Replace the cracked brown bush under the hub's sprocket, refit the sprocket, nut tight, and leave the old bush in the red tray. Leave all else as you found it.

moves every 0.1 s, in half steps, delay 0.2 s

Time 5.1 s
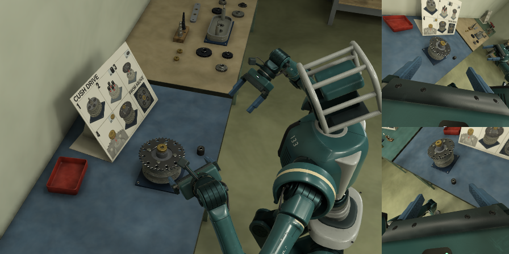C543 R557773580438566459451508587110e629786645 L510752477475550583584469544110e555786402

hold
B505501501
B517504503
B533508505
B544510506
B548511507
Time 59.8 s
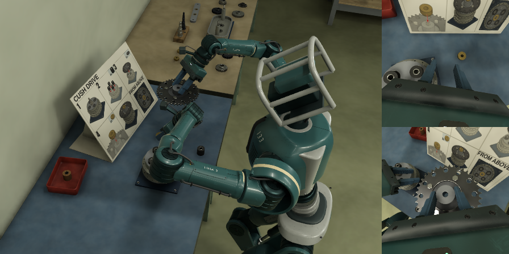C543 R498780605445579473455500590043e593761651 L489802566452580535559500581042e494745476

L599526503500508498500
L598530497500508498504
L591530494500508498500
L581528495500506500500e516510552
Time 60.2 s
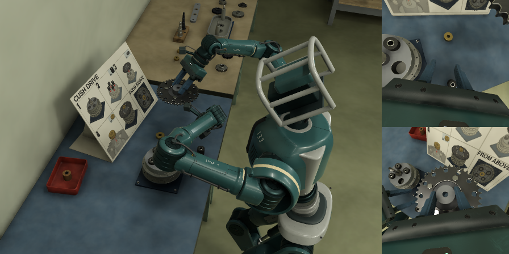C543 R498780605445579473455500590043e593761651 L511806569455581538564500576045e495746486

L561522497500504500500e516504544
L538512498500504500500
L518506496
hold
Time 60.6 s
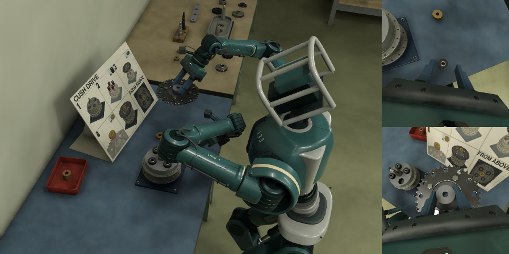C543 R498780605445579473455500590043e593761651 L528812568457581540568499573049e498748497

hold
hold
L500498500
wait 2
L498498500
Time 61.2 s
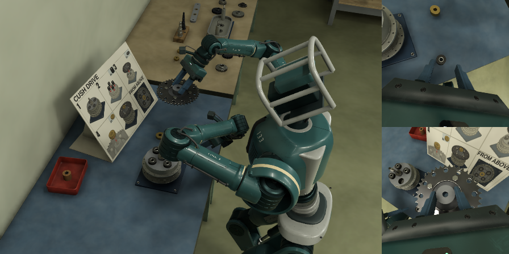C543 R498780605445579473455500590043e593761651 L530813568458581540569499573049e499748498

hold
hold
hold
L490506502
L481516506498500500496
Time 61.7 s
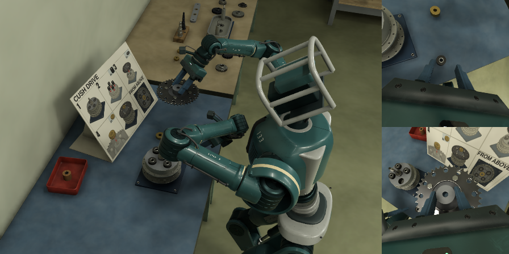C543 R498780605445579473455500590043e593761651 L530812568458581540569499573049e499748498

L473530508
L473538508500500498496
L485536505
L496528501
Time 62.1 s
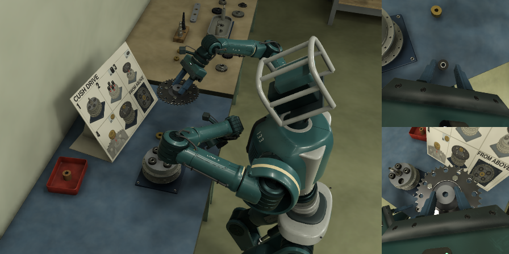C543 R498780605445579473455500590043e593761651 L525817569458582540569500573044e498750497

L502514500
L502504500
hold
L502500500500500500460
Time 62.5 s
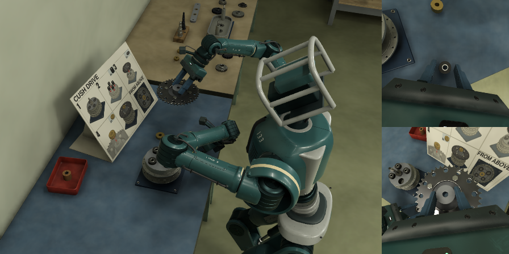C543 R498780605445579473455500590043e593761651 L524822570458582540569500573044e497754497

L502498500500500500460
L502498500500500500461
hold
L500500498
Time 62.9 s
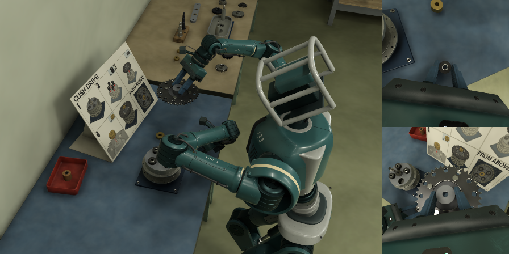C543 R498780605445579473455500590043e593761651 L524822570458582540569500573030e497754497

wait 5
L502500500
hold
hold
L502488500
L500470498500498500500
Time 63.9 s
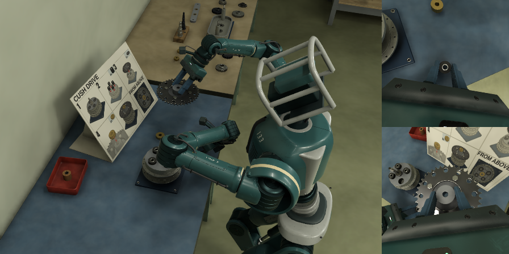C543 R498780605445579473455500590043e593761651 L524822570458582540569500573029e497754497

L490446490500488502500e502464491
L480430484500478502500e503452487
L472426477500470500500
L468428474498466500500
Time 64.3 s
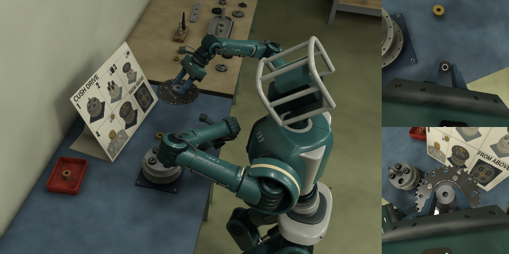C543 R498780605445579473455500590043e593761651 L523816569457582538566500575029e497750496

L465436473498464500500
L464448469500462502500
L464460467500462502500
L462470465500464500500
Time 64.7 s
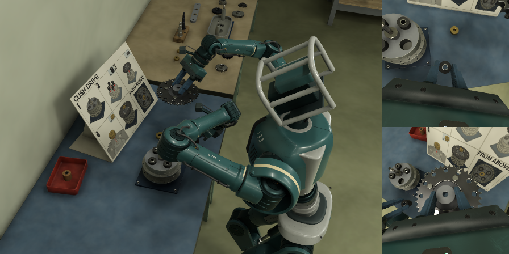C543 R498780605445579473455500590043e593761651 L516801564449582526545500589029e498742492

L459480464500464500500
L457490462498464502500
L456496460498464502500e502480481
L456500460500464500500e506470480
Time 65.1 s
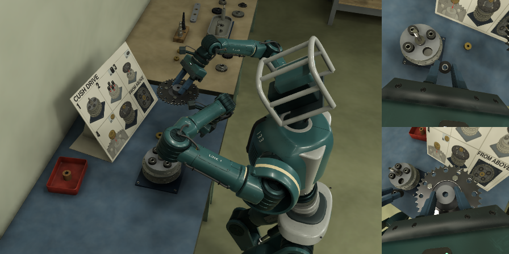C543 R498780605445579473455500590043e593761651 L508794556444582511519500598029e498739488

L458508460500466500500e500488482
L461518463500468502500e495504487
L479526478500480500500
L494526493500494500500
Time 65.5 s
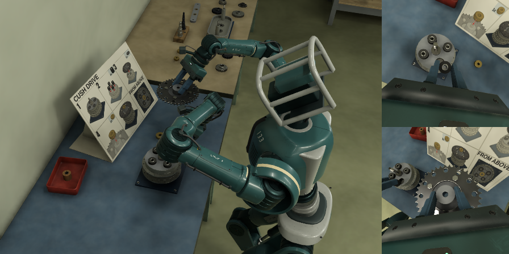C543 R498780605445579473455500590043e593761651 L498794548442582495492500600029e498735484

L500516500
hold
L502500500
hold
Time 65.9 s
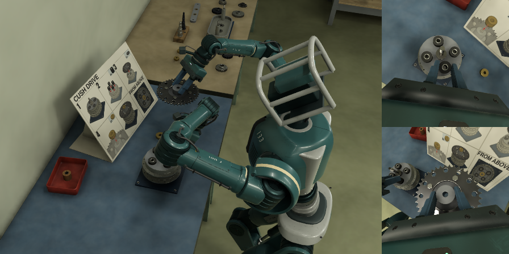C543 R498780605445579473455500590043e593761651 L495799545443581490483501599029e497738483

hold
L502502500
L502506500
L502510500
L502510500
